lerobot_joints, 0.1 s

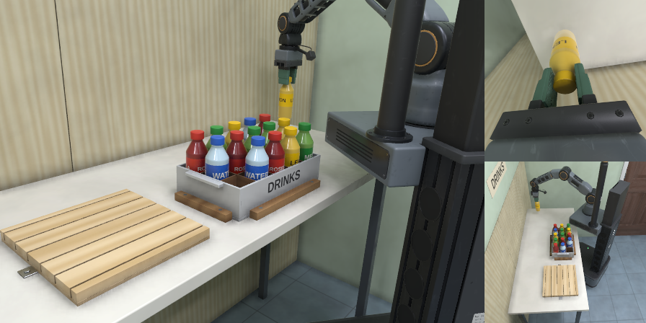R joints -16 51 69 0 60 -21, 614 162 184, 1 0 -100, -61 79 0, 29. Torso joints 572. Base. Camera -778 630 388, 92 -21 -33, -21 -98 4
{"j1.pos": -16.4, "j2.pos": 50.7, "j3.pos": 68.8, "j4.pos": 0.0, "j5.pos": 60.0, "j6.pos": -21.0, "grip.pos": 31, "t1.pos": 572.1, "forward.pos": 0.0, "left.pos": 0.0, "turn_left.pos": 0.0}

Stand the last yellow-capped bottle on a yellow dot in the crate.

{"j1.pos": -20.1, "j2.pos": 42.1, "j3.pos": 81.1, "j4.pos": 0.0, "j5.pos": 56.6, "j6.pos": -17.3, "grip.pos": 0, "t1.pos": 572.2, "forward.pos": 0.2, "left.pos": 0.0, "turn_left.pos": 0.0}
